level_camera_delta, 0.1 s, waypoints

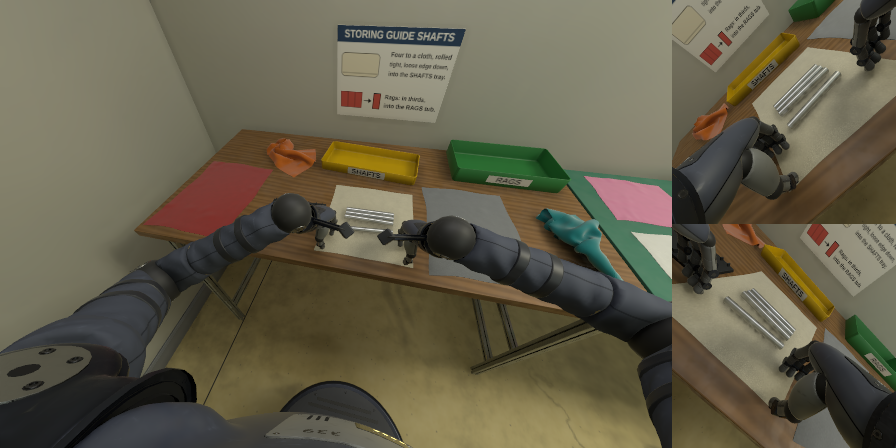R 181 488 341, 1 100 1, 4 -1 100, 41, tips 15 19 124, 21 75 126, 4 75 125, -12 76 122, -27 78 109. L -27 488 387, 1 100 2, -37 2 -93, 36, tips 15 -21 124, 21 -72 125, 4 -73 125, -13 -73 122, -28 -75 110. Base. Head 12 48. Camera 1365, 0 74 67, 100 0 0

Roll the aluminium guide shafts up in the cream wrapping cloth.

R501503499501500500497t500502500i500498500m500499500r500497500l500497500 L500501500500500500501t500500500i500500500m500500500r500500500l500500500 B500500500 E501500
